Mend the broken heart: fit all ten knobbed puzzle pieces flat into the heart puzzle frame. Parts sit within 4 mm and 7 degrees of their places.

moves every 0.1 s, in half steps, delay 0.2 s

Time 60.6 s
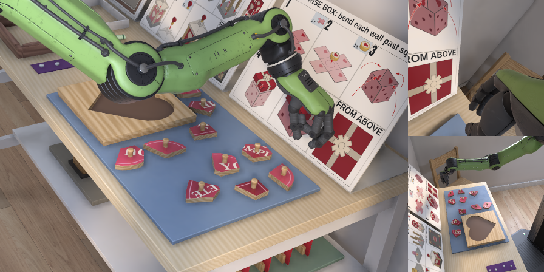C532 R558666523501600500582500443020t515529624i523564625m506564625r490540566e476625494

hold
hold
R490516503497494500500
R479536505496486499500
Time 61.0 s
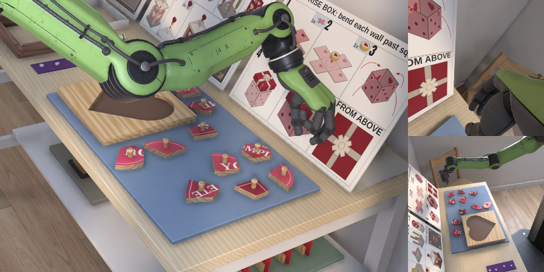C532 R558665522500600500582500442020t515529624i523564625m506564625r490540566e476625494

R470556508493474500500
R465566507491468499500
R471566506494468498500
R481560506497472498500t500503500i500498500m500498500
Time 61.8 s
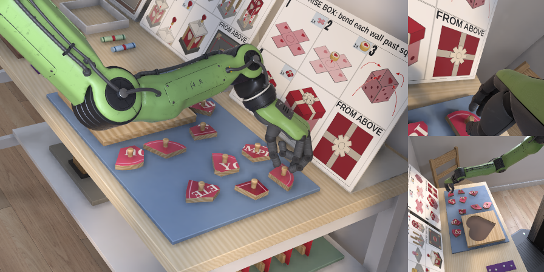C532 R551686524503600493596495472015t515532624i523563625m506563625r490540566e467634487

Rt500499500i501500500m500499500
Rm500499500
Rt500504500i500496500m500497500
Ri500495500m500496500
Rt500504500i500495500m500496500r500500499
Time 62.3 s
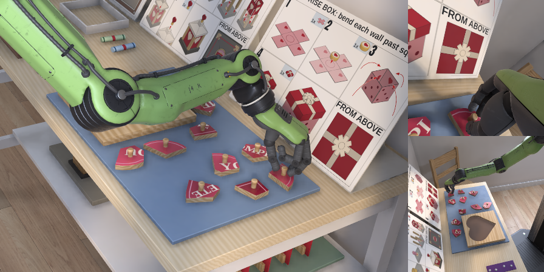C532 R550686524503600493596495473013t515533624i524561625m506561625r490540567e466634487

Rt500504500i500495500m500495500
Rt500504500i500495500m500495500
Rt500501500i499499500m500499500
Rt500504498i499499499m500499499r500500499
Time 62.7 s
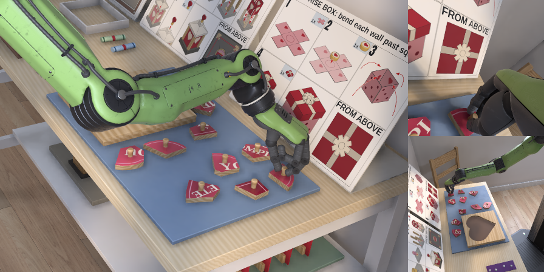C532 R550686524503600493596495473005t515536625i524556626m506557626r490540566e466634487

R500500500r500500497
R500500500500502500500
R500498500503512502500m500498499r500500497
R500498500508524503500
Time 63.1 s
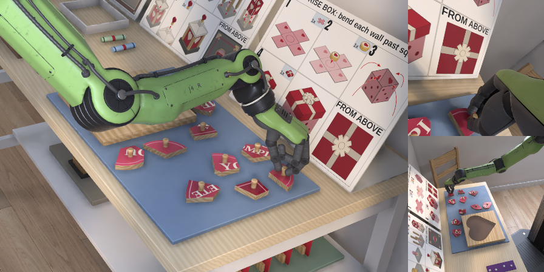C532 R551686524503600494596495472005t515537624i524556625m506557625r490540563e466634487

R500500500510528503500
R501502498508524503500
R501500498504514501500
Rr500501499
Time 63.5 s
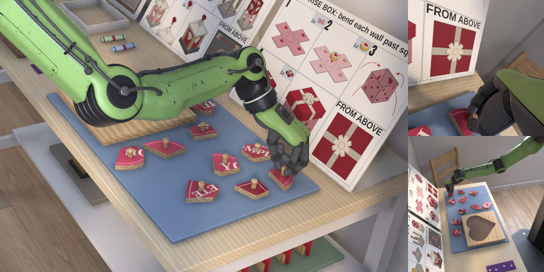C532 R551686524500600500589500455005t515537624i524556625m506557625r490540562e468634490

hold
hold
R499474502500508500500
R495448507499512502500
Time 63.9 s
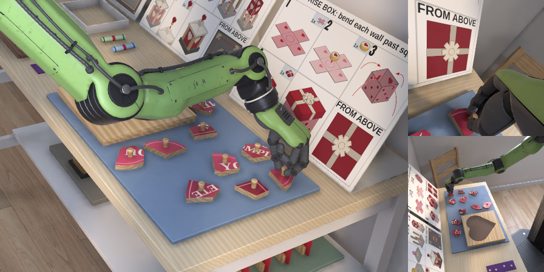C532 R550686524500600500589500454005t515537624i524556625m506557625r490541561e468633490

R475440529500502500500
R447452553500484500500
R422472575499462502500
R410488589499446502500
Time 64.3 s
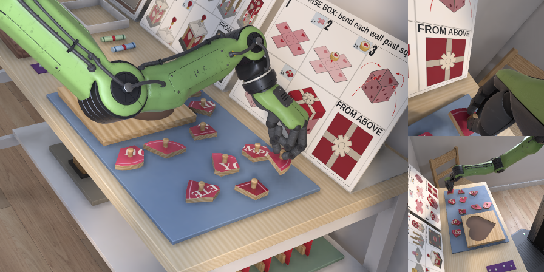C532 R545676529501600500589500454005t515537624i524556625m506557625r490541561e468634490

R406500595499438502500
R406502598499436502500
R405502600500436500500
R404500598500438500500
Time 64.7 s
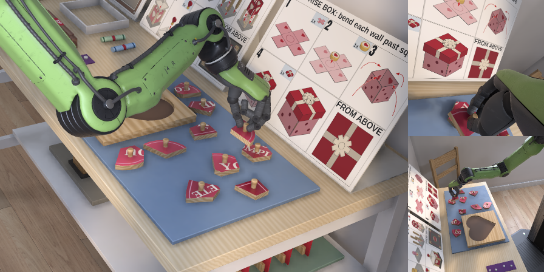C532 R527674547500600499600500494005t515537624i524556625m506557625r490541561e458642490

R404500598500440500500
R405502600499440502500
R405502600500442500500
R405500600500444500500
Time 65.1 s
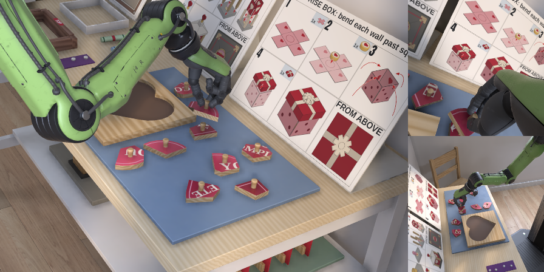C532 R507674567501600498593500538005t515537624i524556625m506557625r490541561e446649499

R404500598500446500500
R404498598500448500500
R408498592500450500500
R416500585500456500500
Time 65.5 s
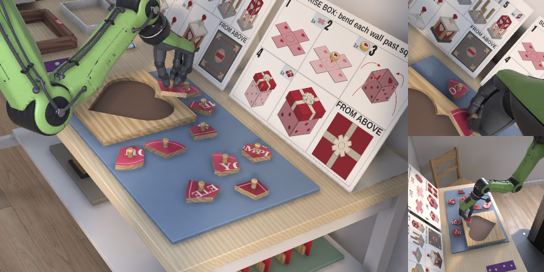C532 R488674587501600499571500571005t515537624i524556625m506557625r490541561e433653513

R429510570500464500500
R444520556500472500500
R467530533500484500500
R485534514
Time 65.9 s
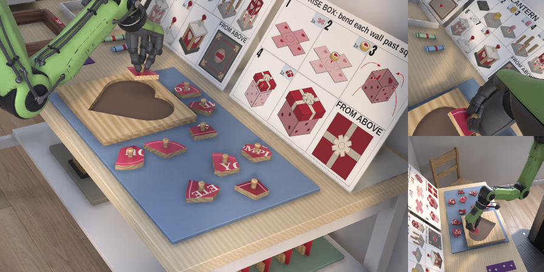C532 R473676602502600499549500587005t515537624i524556625m506557625r490541561e422652524

R495524504
R497508500
R499500502500500500500
hold
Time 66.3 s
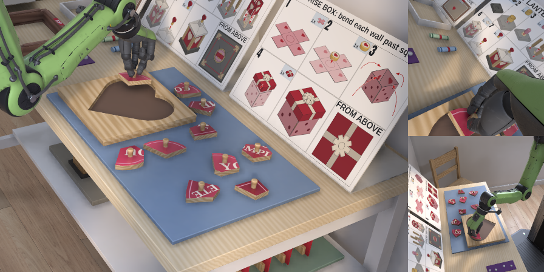C532 R471681604502600499546500589005t515537624i524556625m506557625r490541561e421652525

hold
R500498497505500496500
R500498497510500493500
R498498496511500491500
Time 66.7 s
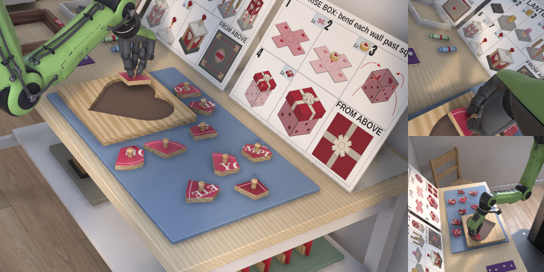C532 R471681604504600501546497589005t515537624i524556625m506557625r490541561e420652524

R500498497511500491500
R500500500
R500504500
R500510500
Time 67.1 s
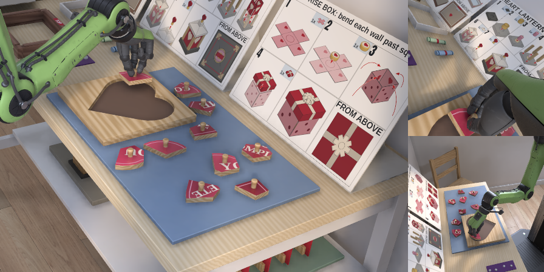C532 R471680603508599507546490588005t515537624i524556625m506557625r490541561e417654521

R500514500
R500514500
R500512500
R499508502
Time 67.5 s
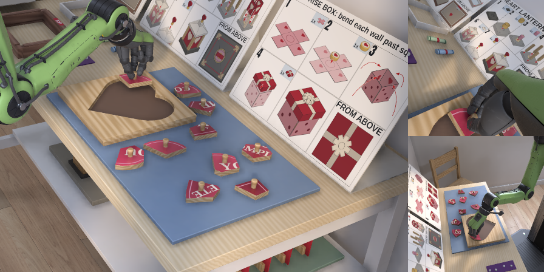C532 R471683604508599507546490588005t515537624i524556625m506557625r490541561e417654520

R498504503
R498504503
R498504503
R499502502
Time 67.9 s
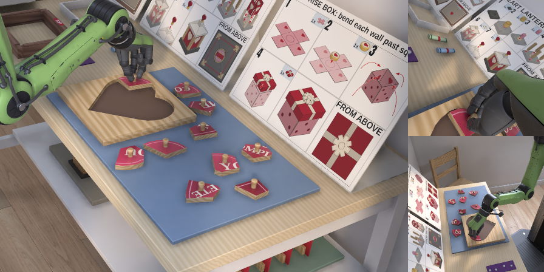C532 R471684604508599507546490588005t515537624i524556625m506557625r490541561e417654520

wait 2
Rt500501500i500499500m500499499
R500500500t500501500i500500501m500499500
R500498500t500499500i500502500m500502500
Rt500497500i500503499m500503500
Rt500496500i500505500m500504500
Rt500495500i500506500m500505500r500500501
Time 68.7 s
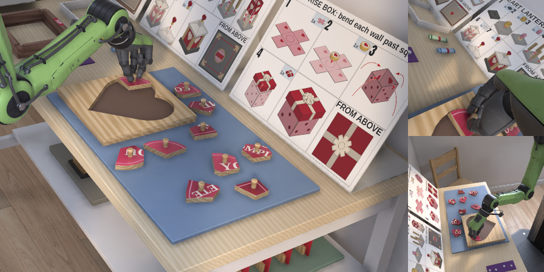C532 R471684604508599507546490588008t515535624i524558625m506559625r490541561e417654520

Rr500499503
Rr500499504
R499498502t500499500i500501500m500501500
R499490502r500500502e500492500
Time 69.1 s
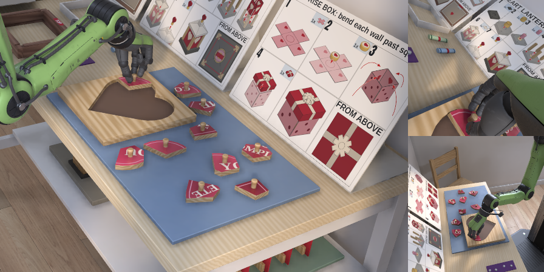C532 R471684604508599507546490588018t515530624i524564625m506564625r490540563e417654520

R500476500e500478500
R500462500r500500501e500464500
R500450500t500499500e502456501
R500446500e500454503
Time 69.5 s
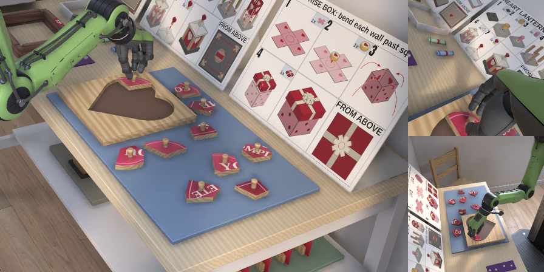C532 R471678604508599507546490588019t515530624i524564625m506564625r490540566e417650520

R500450500e499456502
R500458500e500458500
R499458502e500458500
R499458502e500458500
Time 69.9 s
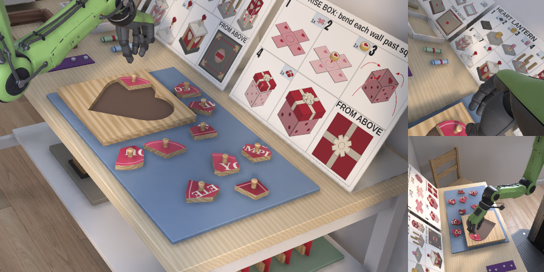C532 R471669604508599507546490588020t515529624i524564625m506564625r490540566e417641521

R500458500e500458500
R500464500e498458499
R500474500e498462496
hold
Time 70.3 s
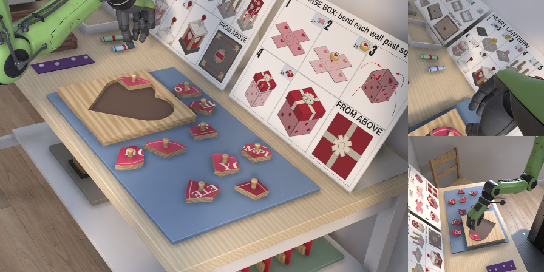C532 R471659604508599507546490588020t515529624i524564625m506564625r490540566e417632521

hold
hold
hold
hold
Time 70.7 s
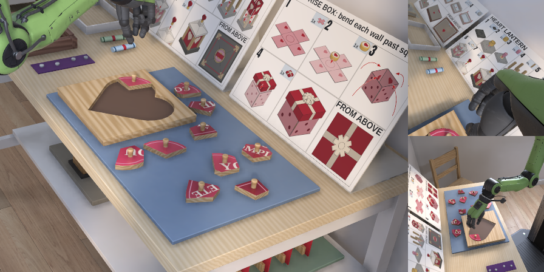C532 R471659604508599507546490588020t515529624i524564625m506564625r490540566e417629520

R520504497499506502500
R542512493498512503500
R570520491497520505500
R589526489495526507500
R598528486495530507500
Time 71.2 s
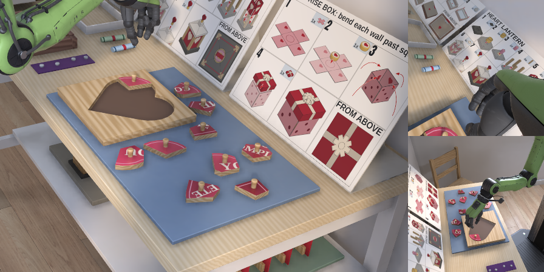C532 R477661603507600506551492585020t515529624i524564625m506564625r490540566e423628520

R594528485497528508500
R581524486498524506500
R568518487498520503500
R551512490498516503500
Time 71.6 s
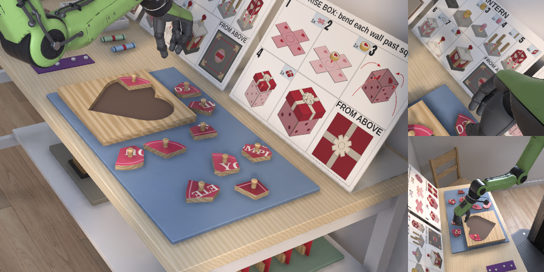C532 R496667601502600501568497573020t515529624i524564625m506564625r490540566e437624523

R536508494499512502500
R521504495500506500500
hold
hold
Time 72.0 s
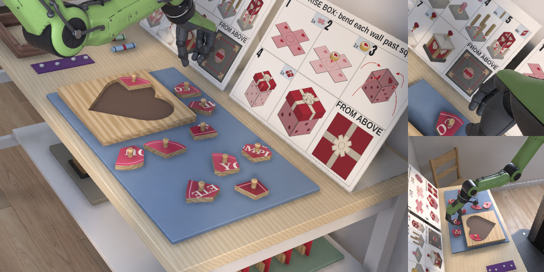C532 R505669599500600500575500566020t515529624i524564625m506564625r490540566e443621524

hold
R499508502505510506500
R497516505511524515500
R494526508518538523500
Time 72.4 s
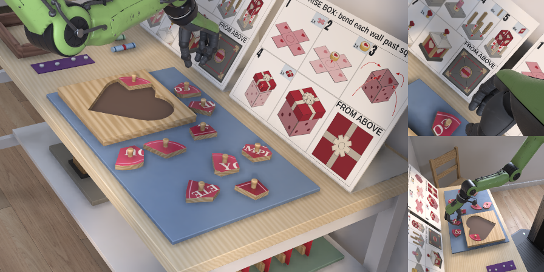C532 R506669599500600501576500565020t515529624i524564625m506564625r490540566e443621524

R493532510521548529500
R493536510519552533500
R493536510516552533500
R495540507510546527500
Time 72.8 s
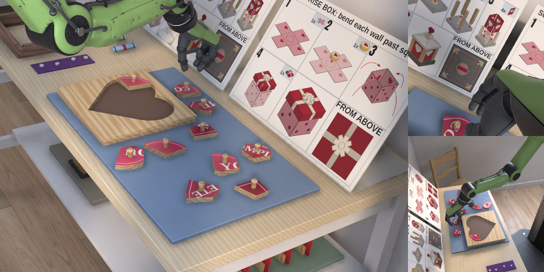C532 R504676601483597517592510537020t515529624i524564625m506564625r490540566e443620526

R498540503505536523500t500503500i500498500m500498500
R502534501503524517500t501504499m500498499r500500499
R503526500500516510500t500502500m500498500r500500501
R501514498t500502500i500498500m500499500r500500499
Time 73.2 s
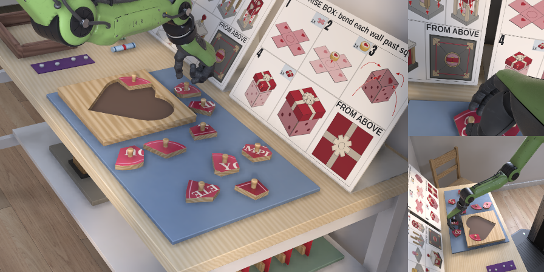C532 R502683603473592528596524513017t515531624i524563625m506563625r490540566e445617531

Rt500500501i500499500r500500501
R500500497t500502500i499498500m500499500r500500499
Rt500499500i500501500m500500501r500500501
Rt500499500i500501500
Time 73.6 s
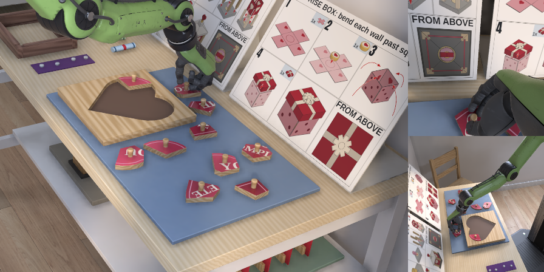C532 R502686603471591530596527509014t515532624i524561625m506562625r490540566e446616531

hold
Rt500504500i500495500m500494499
hold
Rt500504500i500494500m500494500
Rt500504500i500494500m500495500
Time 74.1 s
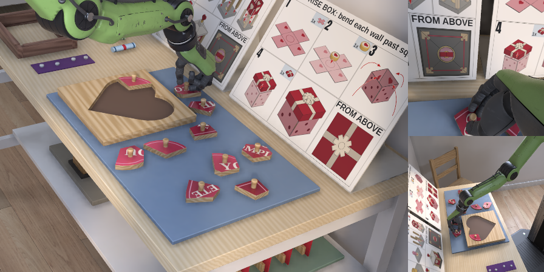C532 R503686603472591529596527509010t515534624i524559626m506559625r490540566e446616531

Rt500499500m500501500
Rt500505499i499498499m500499499r500500499
R499500502501492496500t501506498r500500497
R499500502500478486500t501508498i499498499m500497499
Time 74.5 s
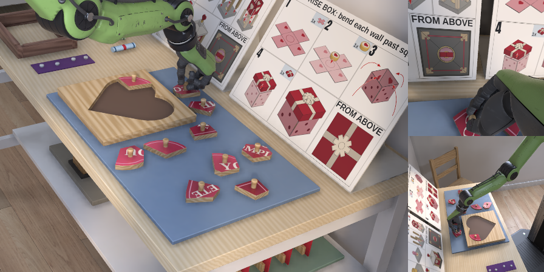C532 R503686603472591529596527509006t515534625i524554626m506556625r490540566e446616531

R498498503496458475500t501506498r500500497
R495498504490442466500t500505499r500500497
R494498505483432461500r500501498
R494500505477428459500
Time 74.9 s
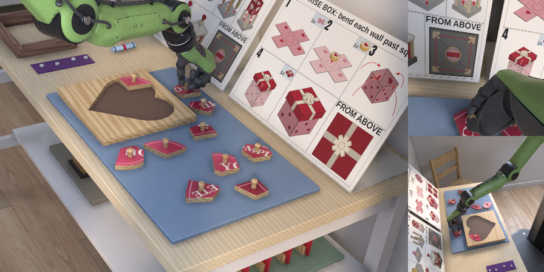C532 R503686603480596520593512534004t515536624i524556626m506555625r490540562e444618529

R493500507472426460500
R493502507469426461500
R493502507468428462500
R492502504467430467500
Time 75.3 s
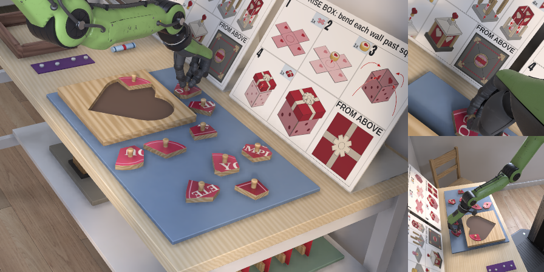C532 R502686603501600499569500572003t515537624i524556626m506554625r490541561e442619530

R493502503466436471500
R493504503470446476500
R496504502474456484500
R496502502478466489500i499495498m500501500r500500499
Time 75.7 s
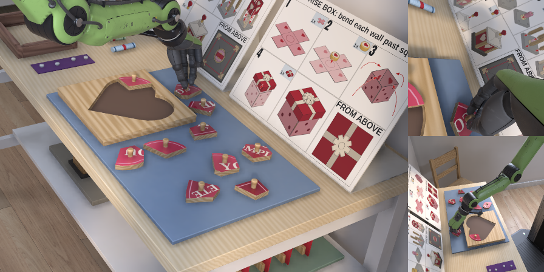C532 R502686603531594482525510596003t515536625i524556626m506553625r490541561e441618532

R499502502485478494500t500502499i500498499
R500502500494492498500t499500500i500501500m500499500r500500501
R500500500502502501500t500499500i500502500m500501500r500500501
R500500500504506501500t500498500i500503500m500503500
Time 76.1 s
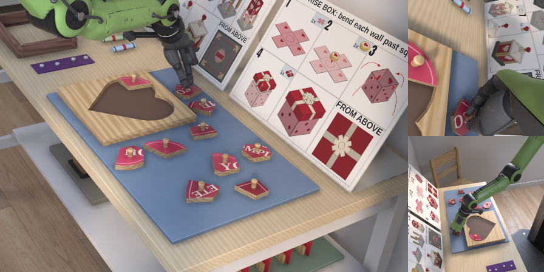C532 R502686603539590478509520598004t515535625i524556626m506554624r490541560e441617535

R501500498509514504500t500497500i500504500m500504500
R501500498516526509500t500496500i500506500m500506501r500500501
R504498498526544516500t500498500i500504500r500499503
R507498497534560524500r500499503
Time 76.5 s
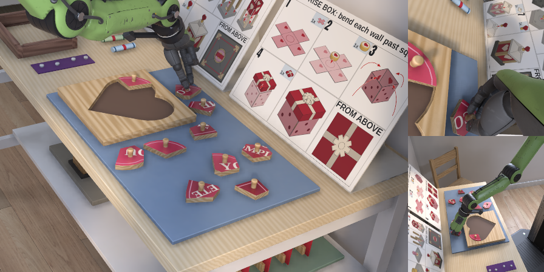C532 R502686603535591480516516598011t515533625i524560626m506557624r490541561e441618533

R508498496537570531500i500499500m500502500r500499503
R507500497536574535500m500501500r500500502
R507498497533572536500
R506500495527566534500
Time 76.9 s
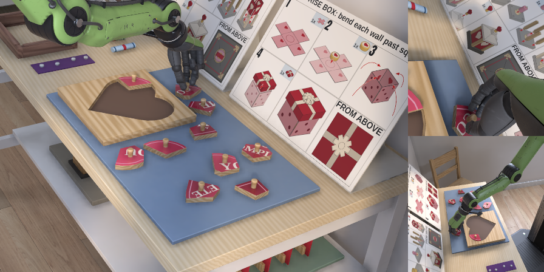C532 R502686603511599492555501583016t515531625i524562626m506561625r490540565e442619530

R505500496522556531500
R502502497517546524500
R502500497511532515500
R501500498504514508500
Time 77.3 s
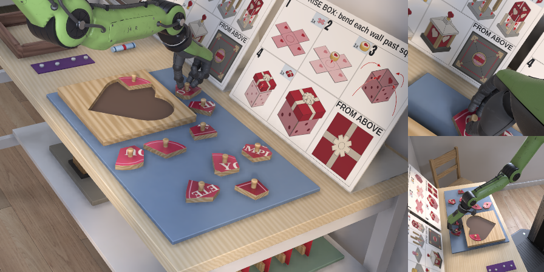C532 R502686603488599512586504551015t515531625i524562626m506562625r490540566e443619529

hold
R500500500500500500500
hold
R501500498502506504500
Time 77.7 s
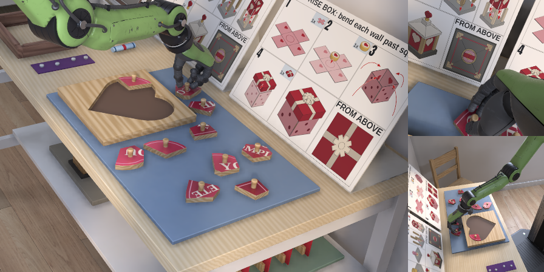C532 R502686603484597516590508543015t515531625i524561626m506562625r490540566e443619529

R502500497505520511500
R503500495506528516500
R503500495506528516500
R502500497504522512500t500506500i500494500m500495500
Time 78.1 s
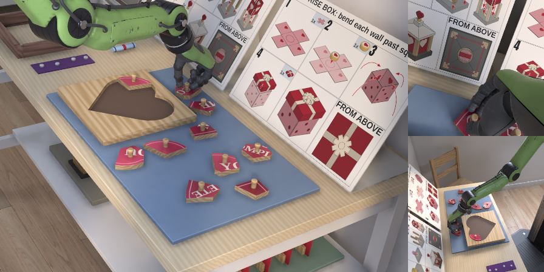C532 R503686603479595522594514530015t515531625i524561626m506562625r490540566e444619529

hold
Rt500506500i500493500m500495500
Rt500506500i500493500m500495500
Rt500504499i499497499m500498499
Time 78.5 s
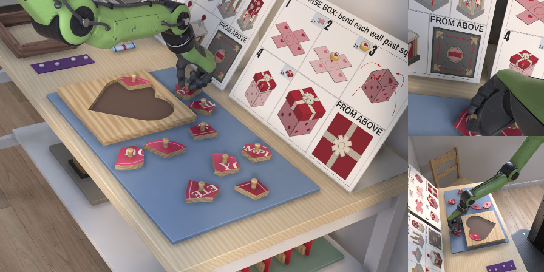C532 R503686602477594525596517523005t515536625i524556626m506557626r490540566e444618529

Rt500506497r500500498
R498500499498492496500r500500497
R497498500495478487500r500500497
R496496502492460477500t501504499r500500497
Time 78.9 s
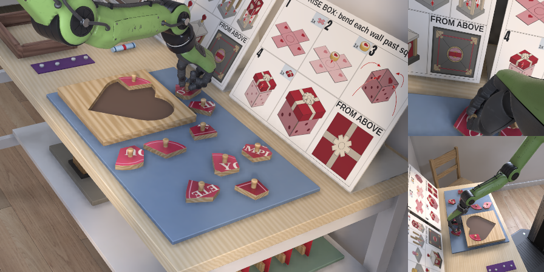C532 R503686602477594524595517525004t515537624i524555626m506557625r490540564e444618529

R494496505485446470500
R494496505478436465500
R494498505475432463500
R494500505472430463500
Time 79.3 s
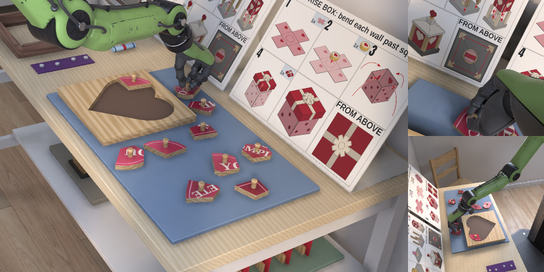C532 R502686602491599508582503557004t515537624i524555626m506557625r490540561e442620528

R493502507470434466500
R494500505472440470500t500504499i499497499m500497499r500501499
R495502504474448474500
R496502502477458481500
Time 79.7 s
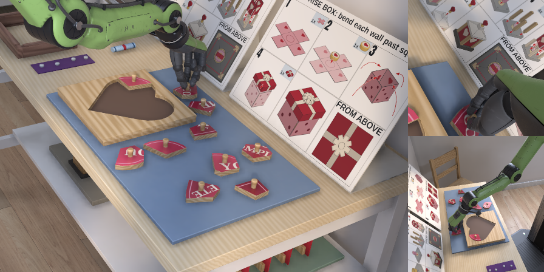C532 R502686603517598489548502588004t515537624i524555626m506557625r490541561e441619530

R496500502482468487500
R497500500489480492500t500502499i500499499m500499499
Rt500501500i500501500m500501500
R500500500502502501500t500499500i500502500m500502500
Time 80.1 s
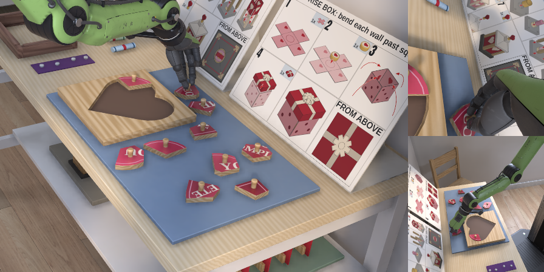C532 R502686602531593482525510596004t515536624i524555625m506557625r490541560e441619531

R500500500503506502500t500497500i500503500m500503500
R500500500508514506500t500496500i500504500m500504500
R503500500516528512500i500504500m500504500
R504500498522542518500t500498500i500504500m500502500r500499502
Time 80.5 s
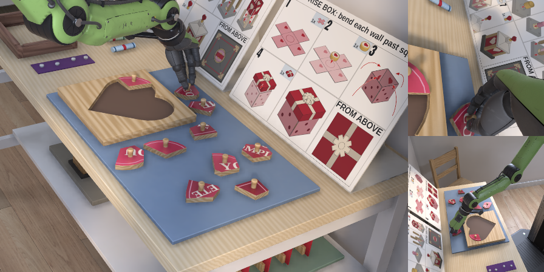C532 R502686603527595484532507595012t515533625i524559625m506561625r490541560e441619531

R505500496526554526500r500499504
R505500496525554527500r500499504
R505500496523548523500r500500503
R502502497516532516500r500500502
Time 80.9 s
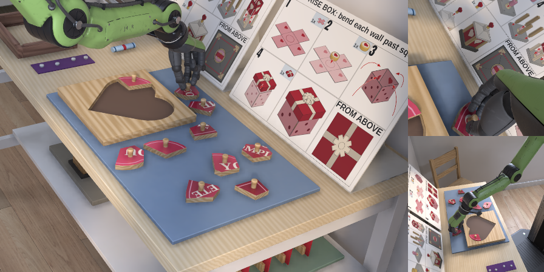C532 R502686602508599494560500580015t515532624i524562625m506562625r490540564e441619529

R501500498507516507500
hold
hold
hold
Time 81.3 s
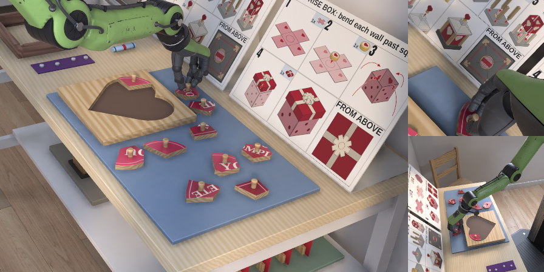C532 R502686602500600500571500570015t515532624i524562625m506562625r490540566e442620528

R504500498
R507500497500502500500t500504500i500496500m500496500
Rt500505500i500495500m500495500
Rt500505500i500495500m500495500
Rt500505500i500494500m500495500
